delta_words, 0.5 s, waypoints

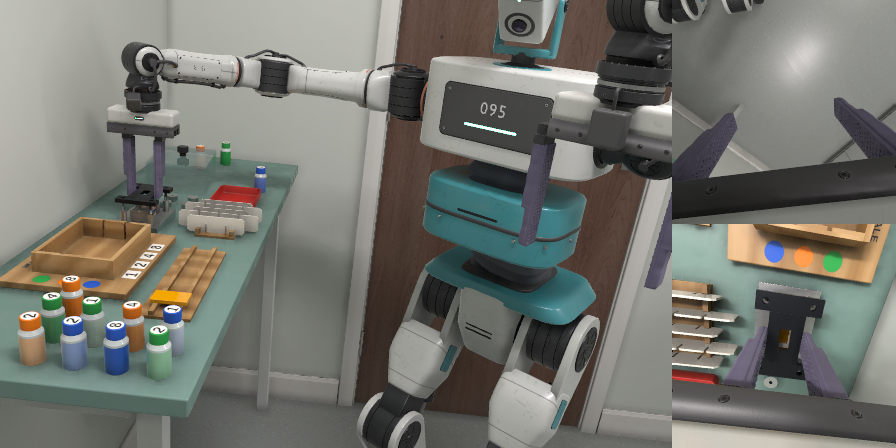R -356 386 1167, 0 100 0, -100 0 5, 43. L 297 228 603, 0 100 0, 74 0 -67, 128. Base. Camera 457, 3 34 94, 100 -9 0

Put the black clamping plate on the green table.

R left 30 up 50 away 76 close 10 L right 0 B500500500
